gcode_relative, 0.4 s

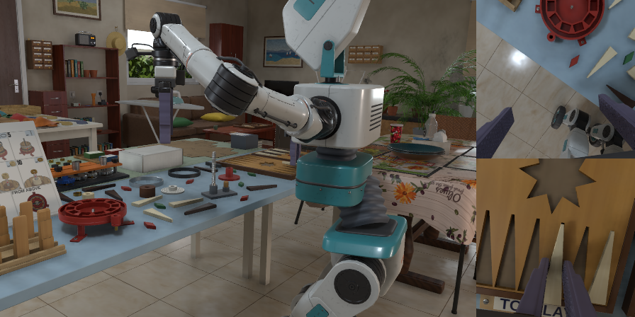R 349 -483 44, -1 1 -100, -15 -99 0, 21. L 359 420 271, 0 0 -100, 56 -83 0, 128. Base. Camera -293 1272 427, 46 -87 -20, -88 -47 3

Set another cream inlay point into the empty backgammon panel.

T1 G91 G1 X-0.7 Y-1.1 Z-6.2 A-0.3 B-0.3 C-0.8 S11.8
